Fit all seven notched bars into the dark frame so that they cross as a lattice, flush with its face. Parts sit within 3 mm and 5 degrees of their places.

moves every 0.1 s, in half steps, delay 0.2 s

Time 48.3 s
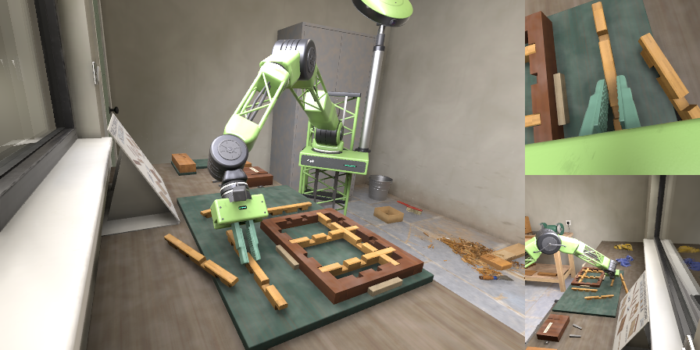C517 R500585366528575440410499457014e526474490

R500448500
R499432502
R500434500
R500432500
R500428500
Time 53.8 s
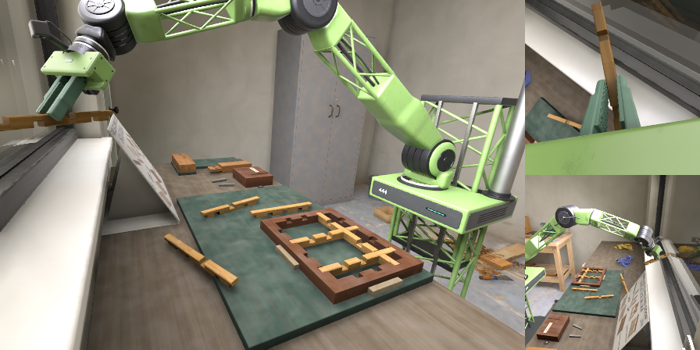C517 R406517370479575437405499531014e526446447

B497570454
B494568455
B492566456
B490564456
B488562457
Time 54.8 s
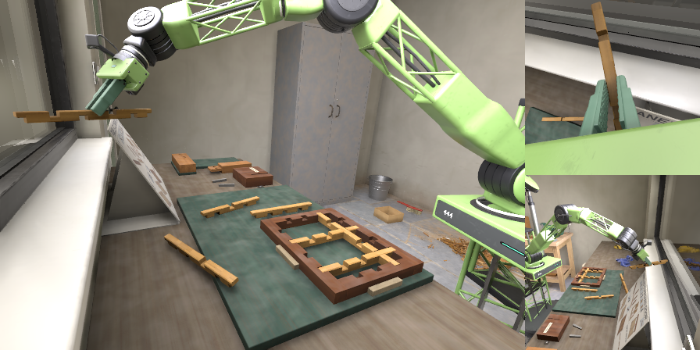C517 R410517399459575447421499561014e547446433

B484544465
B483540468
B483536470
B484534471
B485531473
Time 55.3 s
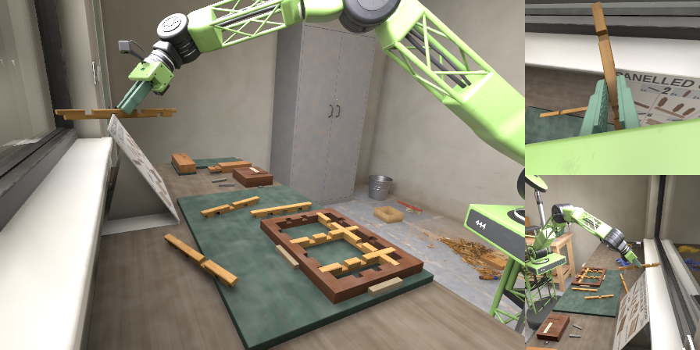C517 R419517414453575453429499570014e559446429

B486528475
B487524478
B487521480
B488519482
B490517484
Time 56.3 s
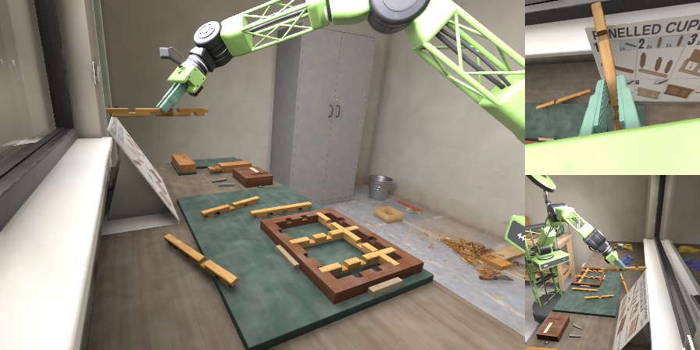C517 R433517433447575461440499580014e575446428

hold
hold
hold
hold
hold
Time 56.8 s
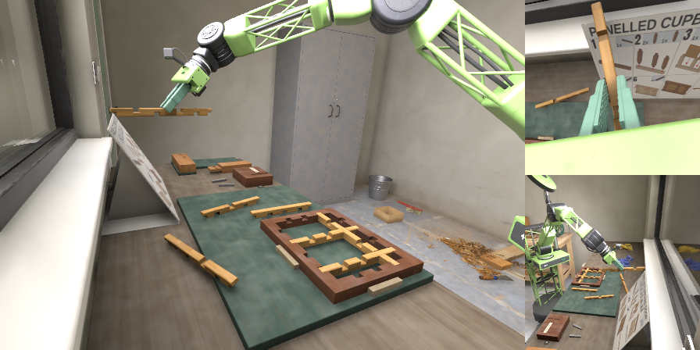C517 R434517435446575461441499581014e577446428

hold
R501500503
R503500517500502500500 B500500503
R506500534500504500500 B500500508
R508500551500504500500 B500500513
R511500563500506500500 B500500517
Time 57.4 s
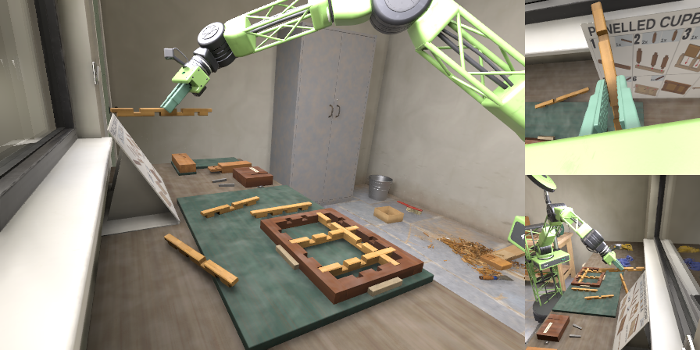C517 R434517436446575461441499581014e577446428

R515500573500508500500 B500500519
R514498571500508500500 B500500518
R511498563500506500500 B500500516
R508502551500504500500 B500500513
R505502531 B500500509
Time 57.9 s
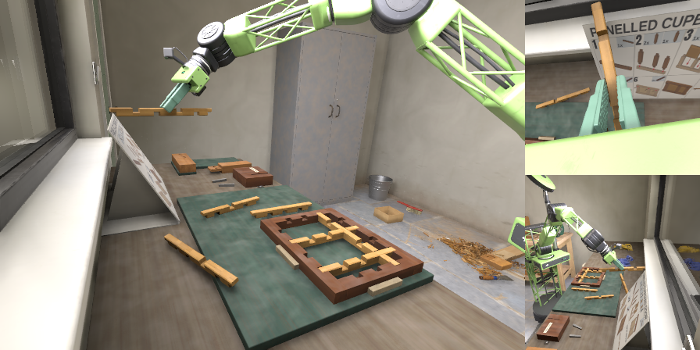C517 R434517435446575461441499581014e577446427

R504500514500502500500
hold
hold
hold
hold
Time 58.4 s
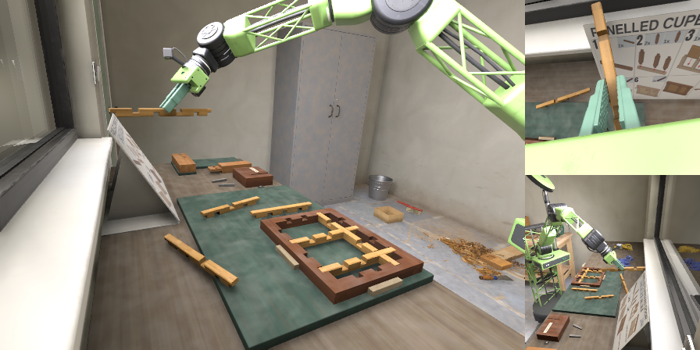C517 R434517434446575461441499580014e577446427

R514476492496508502500
R529456483492518502500
R548456475487526502500
R555486470485532498500
R561504469484534495500
R563506468485534493500
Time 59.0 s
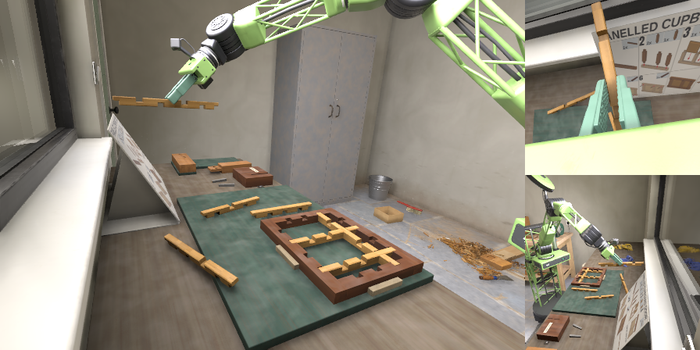C517 R438511432442572463448502585014e584435424

R562516467485534493500
R562522467485536493500
R563522468487536494500
R565526469488536493500
R565530469489536491500
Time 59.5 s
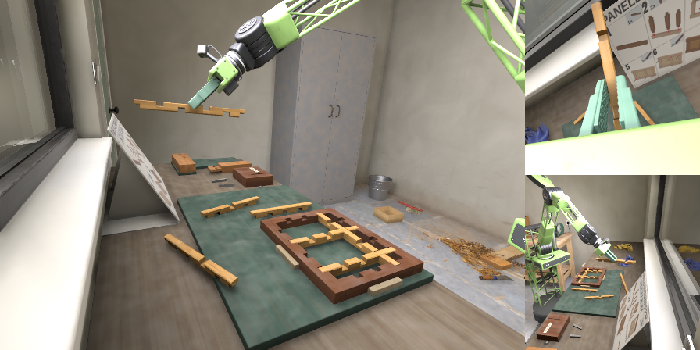C517 R456514423433570473481518596014e599419415

R568532469491538492500
R568536469492538493500
R571540468492538493500
R571542468495536492500
R575544468498538492500
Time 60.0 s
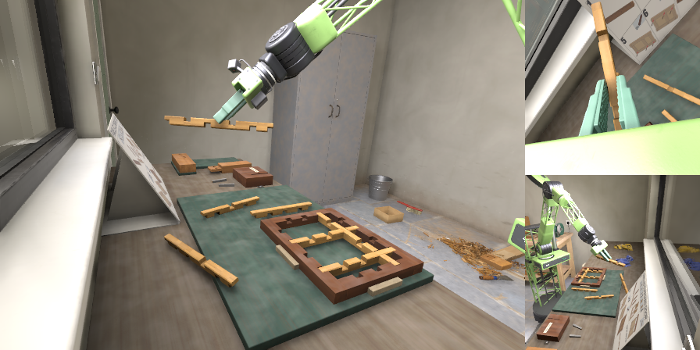C517 R474522414431572490516528595014e610409405

R576548466498538492500
R579554466498538492500
R581558467501538491500
R583560466505538491500
R584562464508536491500
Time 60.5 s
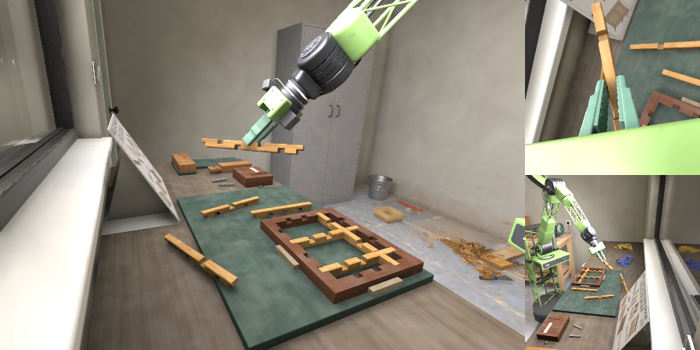C517 R493533406436576511549530582014e616404393

R584566464509536489500
R583570466512536488500
R583572466514534488500
R579578466515532486500
R572580469517530487500
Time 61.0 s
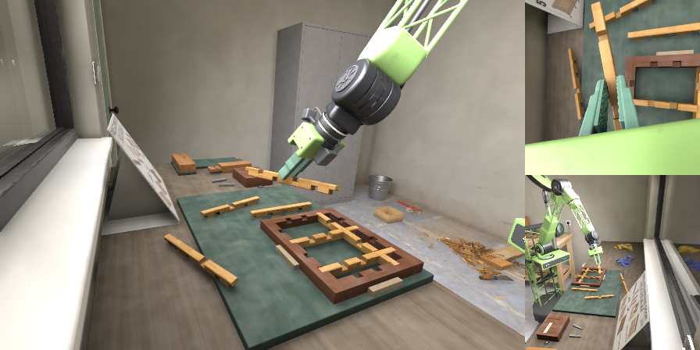C517 R513548398448579533573521564014e614405380

R559580475515522486500
R544576482514516488500
R524566491508508491500
R508556495503504495500
R503530499
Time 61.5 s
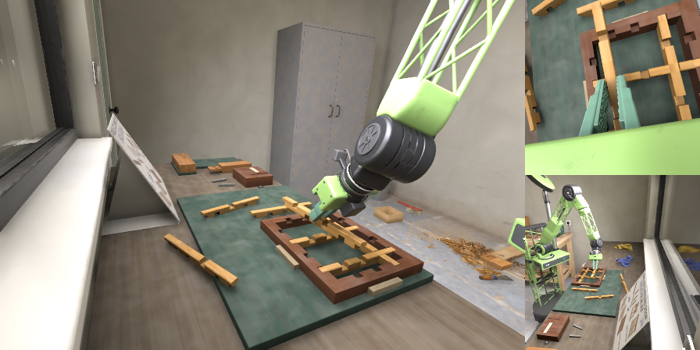C517 R533568390468577555589504546014e601417364

hold
R500500500
hold
hold
hold
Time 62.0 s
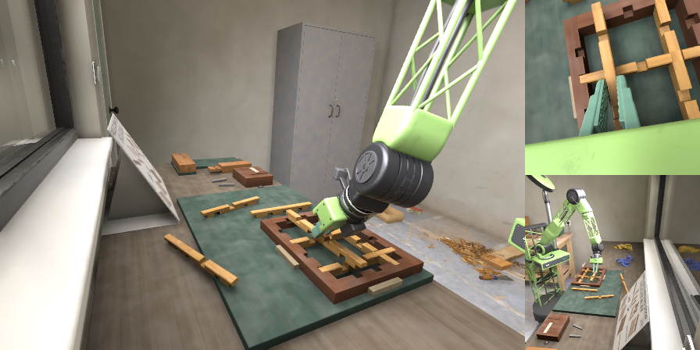C517 R535577389472576558590500543014e595422362

R498510499
R497520501
R497522501
R500516500
R500512500
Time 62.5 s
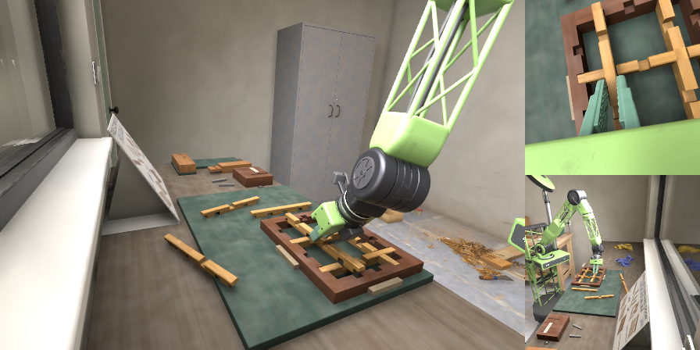C517 R534580389472576558590500543014e593424362

R499508502
R499508502
R499508502503498499500
R500512500504500500500
R500512500503500502500
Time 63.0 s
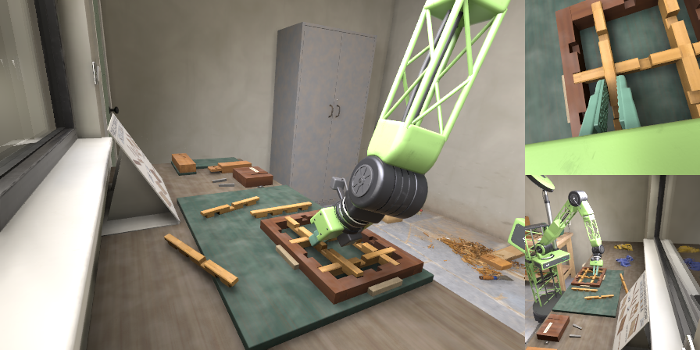C517 R534583390472576558590500543014e591426361

R500508500
hold
hold
R500504500500500500510
hold
hold
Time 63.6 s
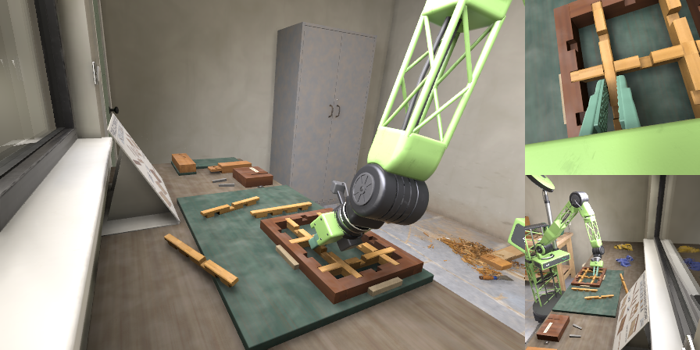C517 R534584390472575560590500543014e589428360

hold
R497486505500502500500
R491462511500506500500
R482452526500516500500
R466464545500528500503
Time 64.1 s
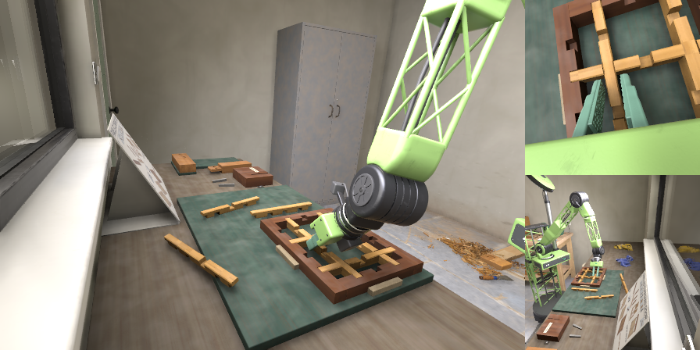C517 R534584390472575560590500543025e590428360

R453480558500536500504
R454486561500540500500
R455488559500540500500
R452490560500538500500
R454490561500538500504
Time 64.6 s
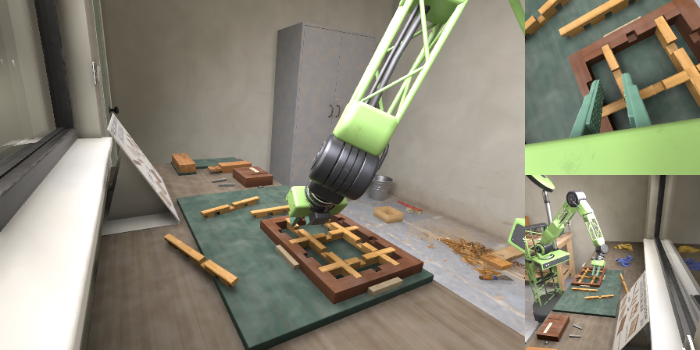C517 R525575402488575565598500518029e588427369

R455490559500538500500
R454492557500538500500
R454494557500538500500
R453494558499538502503
R453496556499538502500
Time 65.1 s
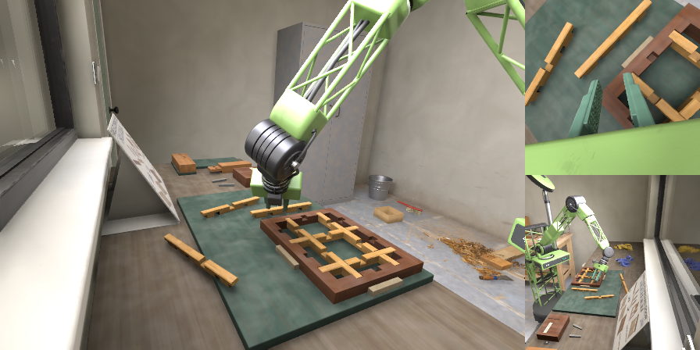C517 R514573416510576565599499486033e579436381

R453494556500538500500
R453498556500538500500
R453498556502538501500
R453500556502538501500
R456506550500536500500
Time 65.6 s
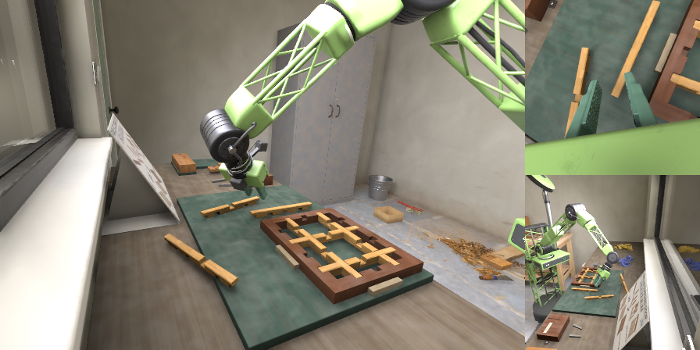C517 R500571432534576555586499449036e568450394

R460512546500532500500
R471512532500524500500
R486508515
hold
hold
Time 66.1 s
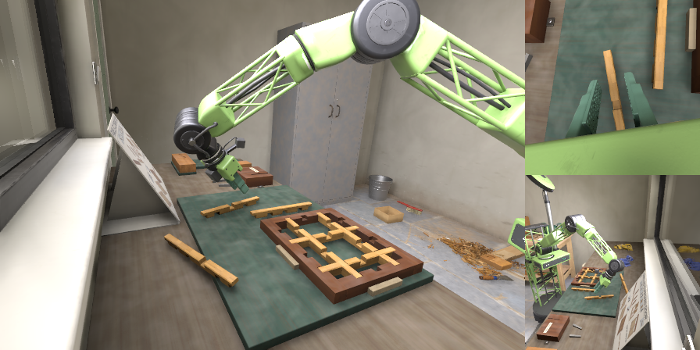C517 R489573445549576542566499425036e558467406

hold
hold
R500524500
R499548502502500501500
R497554501
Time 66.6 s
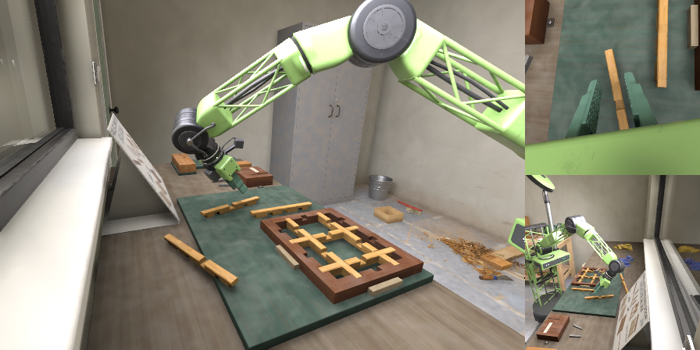C517 R489573445549576542565499424036e558468406

R500538500
R500526500499500502500
R500522500
R500512500
hold
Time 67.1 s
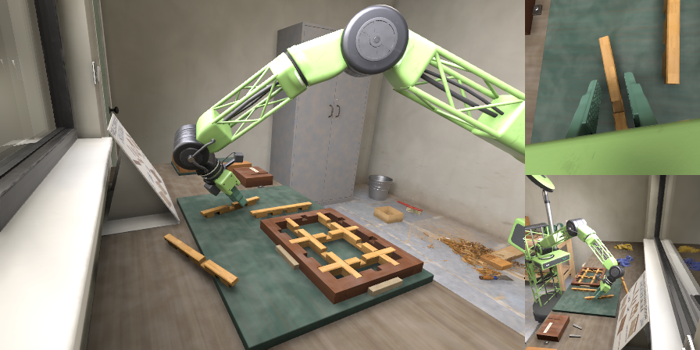C517 R489584445549576542565500424036e555474406

hold
R500500500500500500464
hold
hold
hold
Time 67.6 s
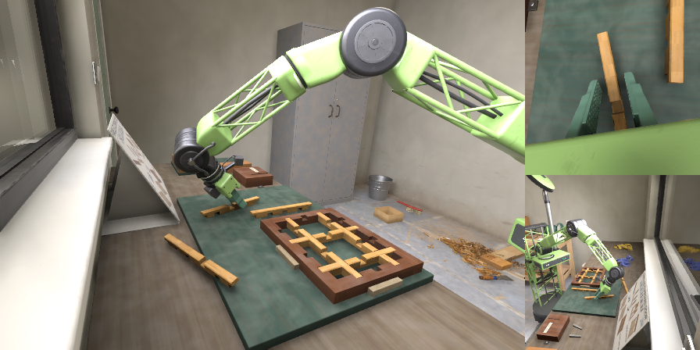C517 R489585445549577542565500424032e555474407

hold
hold
hold
hold
R500470500499498502500
R502444497499492502500
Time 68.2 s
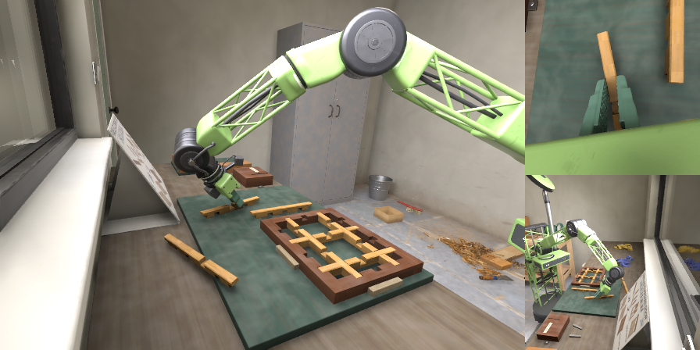C517 R489585445549577542565500424014e555474407

R510442492493480503500
R513464489488470500500
R516476489487464499500
R515482486487464502500
R516484484487464502500
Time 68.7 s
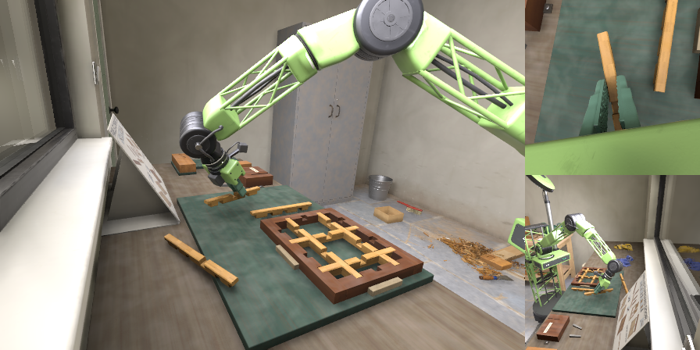C517 R491575444542579545575498434014e561463405

R518486485488462500500
R515490486489462498500
R515492486489464498500
R515492486488464500500
R516492484488462500500
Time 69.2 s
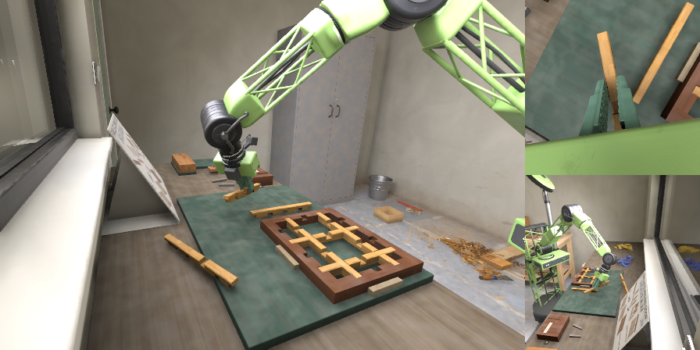C517 R495572440526584548593492464014e570448401

R516492484491462499500
R515494486491462499500
R516494484491462499500
R516494484491462499500
R515496483493462500500
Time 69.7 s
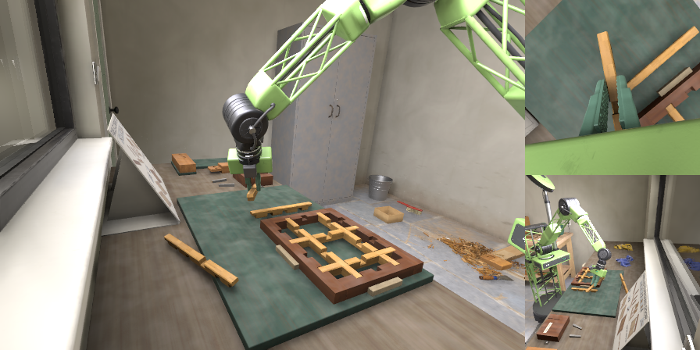C517 R499570436510588546599489499014e579437399

R516494484493464500500
R518496483493464500500
R518496483493462500500
R518496483493462503500
R518496483493462503500
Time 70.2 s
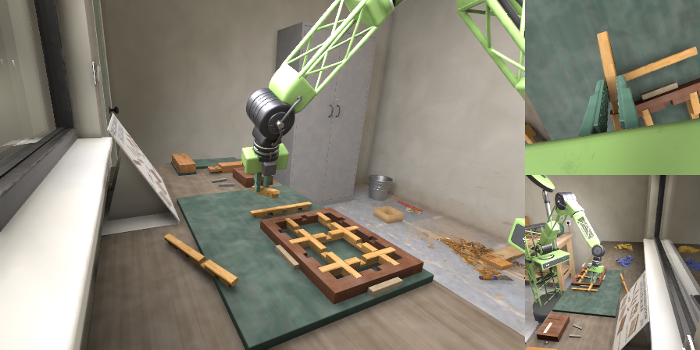C517 R504569432495591541594490533014e587428399

R519498481495462501500
R519498481496462502500
R519496481495462504500
R518498483495460504500
R517498480496460502500
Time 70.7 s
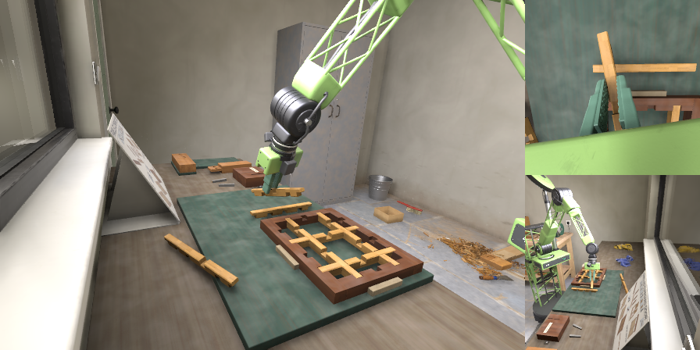C517 R508568427480593532576494565014e595420399

R520500479498462503500
R520500479497462505500
R519498481496462507500
R520498479498462508500
R522502478499462509500
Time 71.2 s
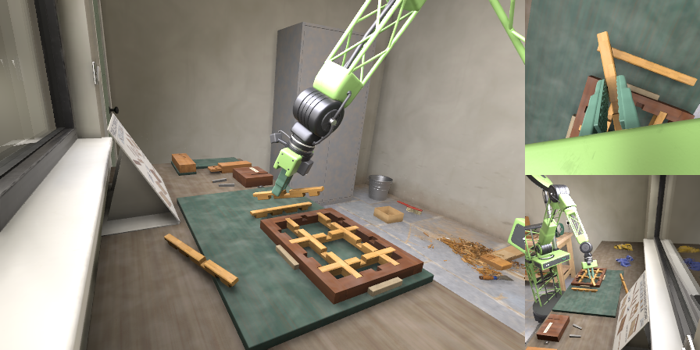C517 R513568421467592519548499588014e601415401

R521502477499462509500
R522502478499462509500
R523504477499464509500
R523504477498464511500
R522506478498464511500
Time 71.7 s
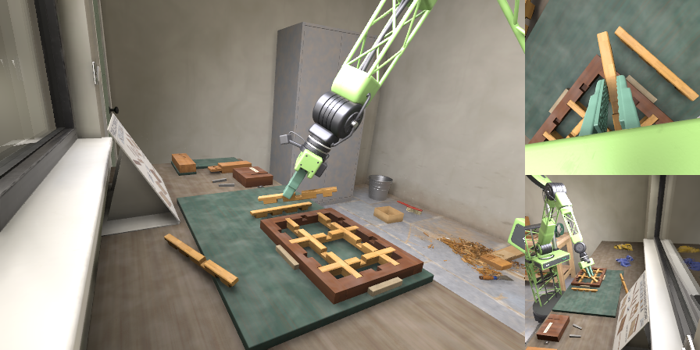C517 R518567416456589505515502599014e606412404

R523508477499462513500
R524508475499462513500
R526510476499464513500
R526516476499464513500
R523526477499466513500
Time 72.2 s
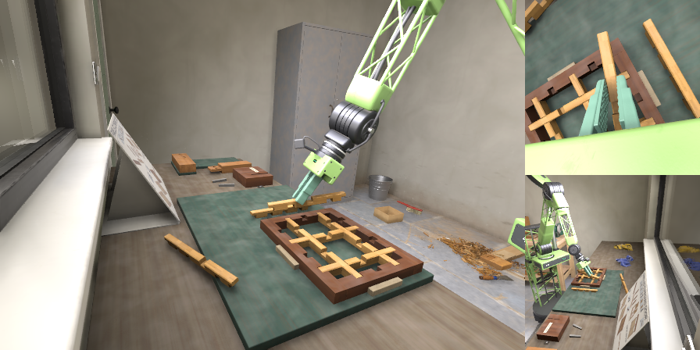C517 R525569410447584488480502598014e607411408

R516536484498476508500
R510540492498488503500
R504530498
R501510498
hold
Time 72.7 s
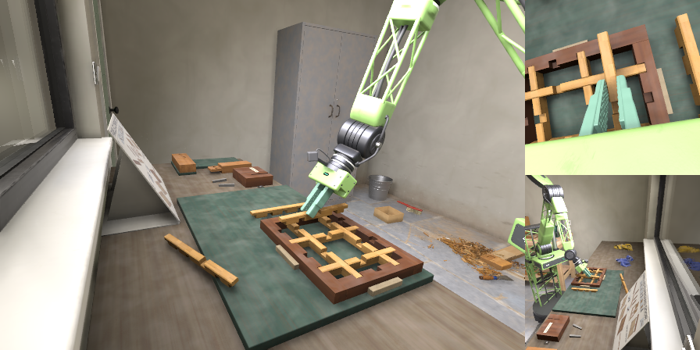C517 R530576405445579473457500590014e601417413

hold
R498512499
R498522499
R498524499501500498500
R500516500
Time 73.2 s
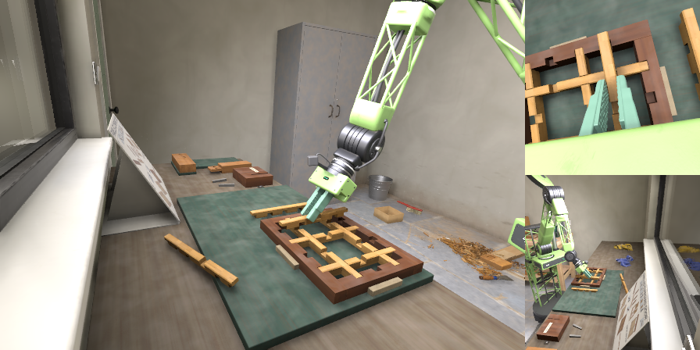C517 R530578405445579473457500590014e599418413

R498510499
R496508500
R498506499499500502500
R500508500498500503500
R500512500497500505500
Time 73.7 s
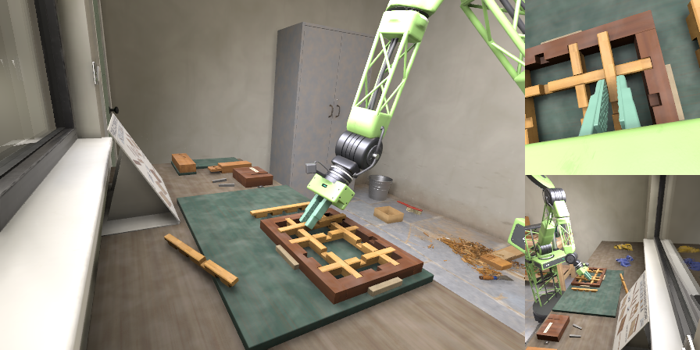C517 R529582404445579474457500590014e596421414

R500510500497500505500
R500506500
hold
hold
R500502500500500500510
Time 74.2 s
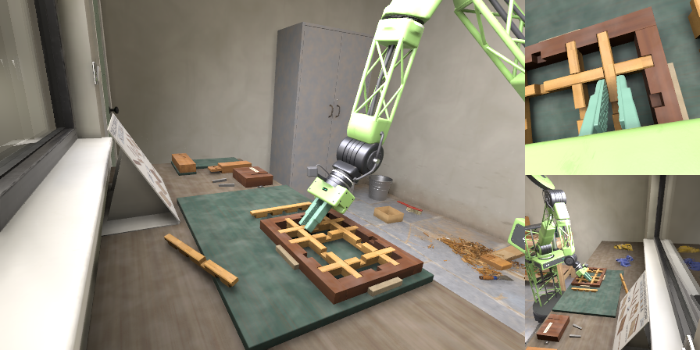C517 R529584404442577472457500590014e594424415

hold
hold
hold
R498496499
R490474497501502498500
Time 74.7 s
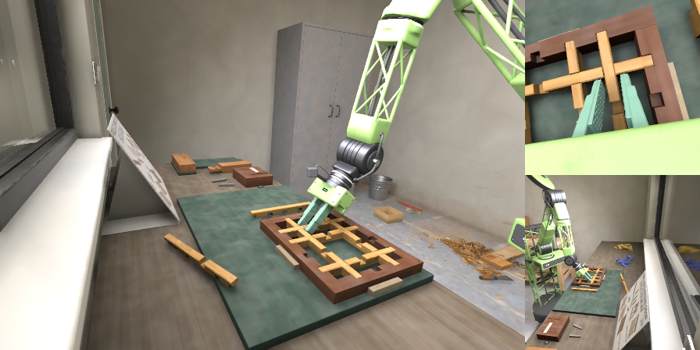C517 R529585404442577472457500590024e593424416

R476454493503506495503
R448456485507516488500
R422476479510526480505
R411486474512530479500
R413488478513532482500
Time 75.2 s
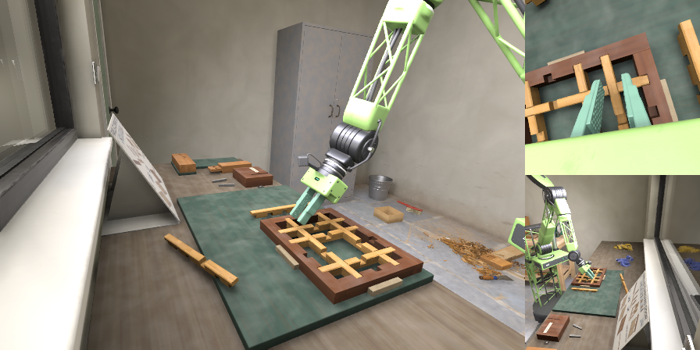C517 R521577402445581479464500593029e598419410

R415492479514534485500
R419494479513536489503
R430494484512534491500
R437494488512530496500
R437494488511530497500
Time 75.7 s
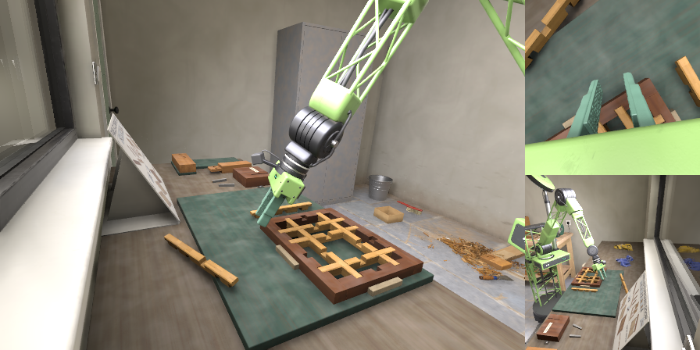C517 R500575396455589504493492599033e593422393

R434494486513532498500
R432496485514536499503
R432496485514536504500
R435496484513536506500
R436500487513538506500
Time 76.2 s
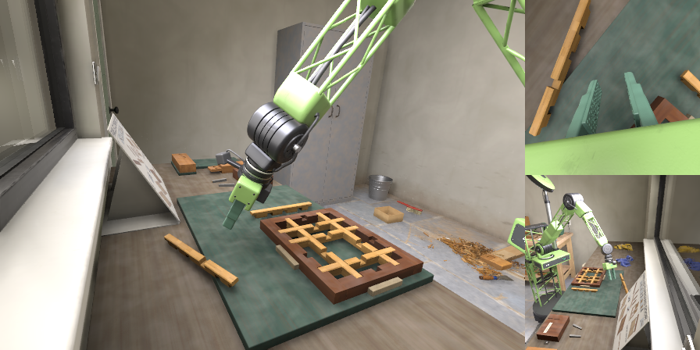C517 R484574393462589524520482596036e584430382

R437500485514538508500
R439502485513536510500
R444504485513534510500
R447510487513532510500
R457512490510526511500
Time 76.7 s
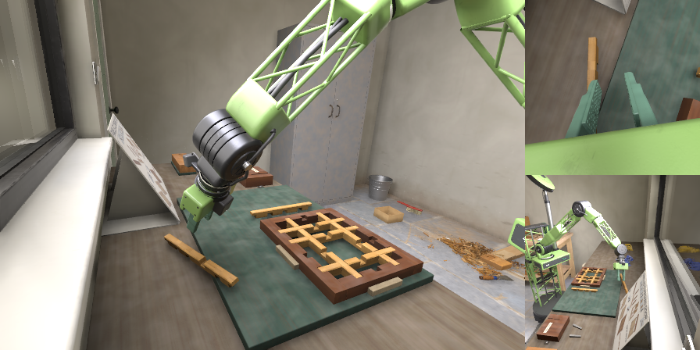C517 R466574389469582548555474580036e573444371

R477508496506514506500
hold
hold
hold
R500524500
R500546500
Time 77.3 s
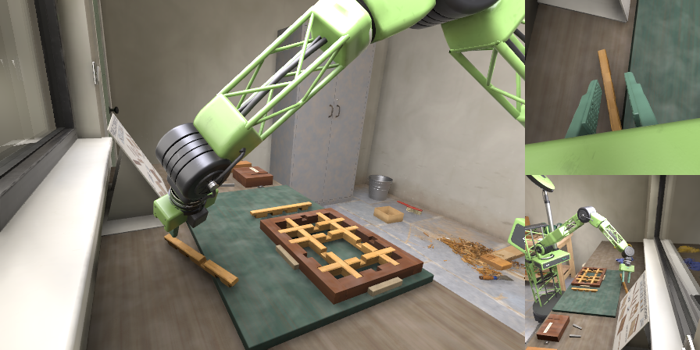C517 R459576387474578557568473569036e566456365

R500552500498500499500
R500536500
R500526500498500499500
R500522500
R500510500
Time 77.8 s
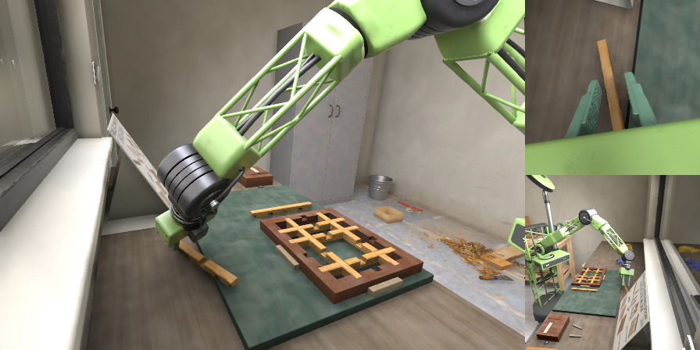C517 R459584387474578557567473569036e563461365

hold
hold
R500498500500500500464
R500500500
hold
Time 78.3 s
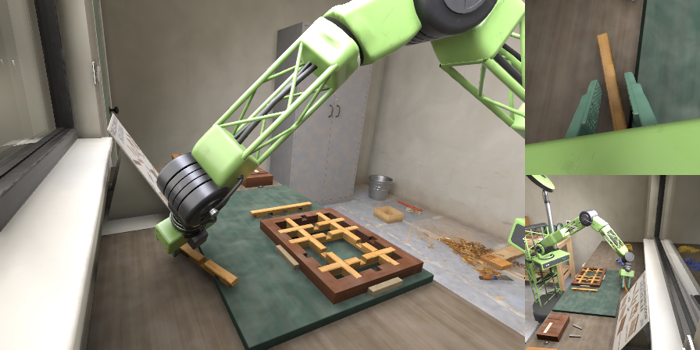C517 R459587387474579556567473569036e562462365

hold
hold
hold
hold
hold
